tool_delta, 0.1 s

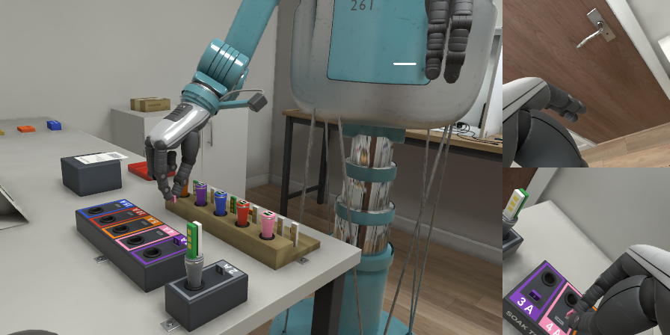R -115 205 555, -4 100 -4, -69 -6 -72, 0, tips 15 41 124, 17 55 125, 6 45 64. L 207 3 437, 0 100 0, 39 0 92, 96, tips 15 12 123, 21 -106 124, 4 -106 125. Base. Camera 313, 1 28 96, 100 -4 0

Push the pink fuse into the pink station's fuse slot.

R495518517500500500500t501511496i502490496m500500501 L500500500 B500500500
